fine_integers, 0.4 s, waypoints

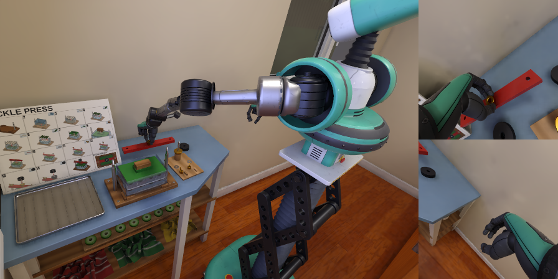R 446 -217 154, -1 0 -100, 98 18 -1, 18, tips 15 30 125, 24 63 125, 6 63 126, -10 40 66, -21 39 60. L 610 340 82, 0 1 -100, -100 10 0, 17, tips 15 -30 124, 24 -61 125, 6 -63 126, -10 -41 57, -21 -41 52. Base. Camera -254 808 718, 60 -61 -52, -63 -76 15
44639,-21682,15368,-20024,-24113,16,1777,1480,3035,12459,2394,6321,12523,600,6303,12553,-985,4023,6594,-2110,3866,5992,61014,33977,8166,-21094,23209,60,1682,1538,-3049,12409,2391,-6135,12508,576,-6328,12576,-1011,-4081,5680,-2145,-4051,5154,0,0,0

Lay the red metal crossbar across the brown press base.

44602,-21743,15400,-20028,-24117,8,1788,1481,2980,12457,2397,6325,12522,598,6358,12549,-991,4026,6572,-2084,3859,5995,60514,34258,16209,-21109,23236,83,163,1657,-5114,11711,2199,-5227,12205,522,-5225,12064,-1011,-4281,5580,-2112,-4065,5109,0,-16,-1
